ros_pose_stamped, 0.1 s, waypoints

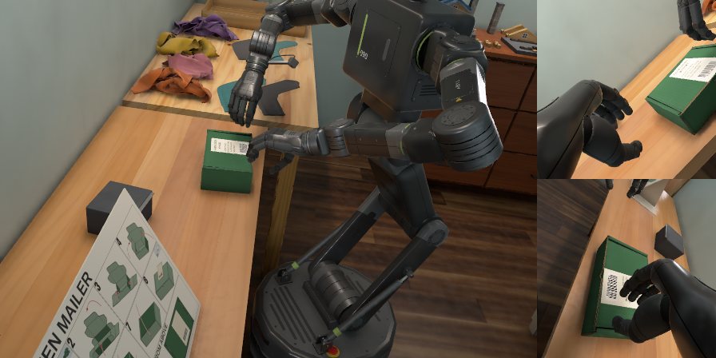R 321 -174 933, 1 2 -100, 62 78 2, 30, tips 15 25 124, 21 69 126, 4 70 125, -13 70 122, -27 72 109. L 381 90 953, 30 -30 -91, -63 65 -42, 40, tips 15 -20 124, 21 -74 126, 4 -75 126, -12 -75 121, -27 -77 109. Base. Camera 864 1051 1580, -39 -75 -53, -91 38 13
right_pose: {position: {x: 0.3214, y: -0.1736, z: 0.9325}, orientation: {x: 0.331, y: 0.944, z: 0.010, w: 0.004}}
right_gripper: {position: 0.0297}
right_thumb: {thumb_x: 0.0148, thumb_y: 0.0245, thumb_z: 0.1244}
right_index: {index_x: 0.0207, index_y: 0.0687, index_z: 0.1255}
right_middle: {middle_x: 0.0039, middle_y: 0.0698, middle_z: 0.1249}
right_ring: {ring_x: -0.0125, ring_y: 0.0702, ring_z: 0.1218}
right_little: {little_x: -0.0274, little_y: 0.0723, little_z: 0.1091}
left_pose: {position: {x: 0.3813, y: 0.0898, z: 0.9530}, orientation: {x: -0.370, y: 0.903, z: -0.201, w: 0.082}}
left_gripper: {position: 0.0398}
left_thumb: {thumb_x: 0.0148, thumb_y: -0.0196, thumb_z: 0.1242}
left_index: {index_x: 0.0213, index_y: -0.0739, index_z: 0.1256}
left_middle: {middle_x: 0.0042, middle_y: -0.0748, middle_z: 0.1256}
left_ring: {ring_x: -0.0122, ring_y: -0.0750, ring_z: 0.1215}
left_little: {little_x: -0.0272, little_y: -0.0766, little_z: 0.1094}
base: {forward: 0.0000, left: 0.0000, turn_left: 0.000}

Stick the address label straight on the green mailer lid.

right_pose: {position: {x: 0.2845, y: -0.2362, z: 0.9625}, orientation: {x: 0.463, y: 0.886, z: 0.001, w: 0.002}}
right_thumb: {thumb_x: 0.0149, thumb_y: 0.0245, thumb_z: 0.1244}
right_index: {index_x: 0.0207, index_y: 0.0689, index_z: 0.1256}
right_ring: {ring_x: -0.0126, ring_y: 0.0704, ring_z: 0.1218}
right_little: {little_x: -0.0273, little_y: 0.0722, little_z: 0.1091}
left_pose: {position: {x: 0.3813, y: 0.0898, z: 0.9530}, orientation: {x: -0.374, y: 0.902, z: -0.202, w: 0.078}}
left_gripper: {position: 0.0400}
left_thumb: {thumb_x: 0.0150, thumb_y: -0.0203, thumb_z: 0.1242}
left_index: {index_x: 0.0209, index_y: -0.0733, index_z: 0.1256}
left_ring: {ring_x: -0.0121, ring_y: -0.0744, ring_z: 0.1214}
left_little: {little_x: -0.0271, little_y: -0.0761, little_z: 0.1094}
base: {forward: 0.0000, left: -0.0001, turn_left: 0.001}
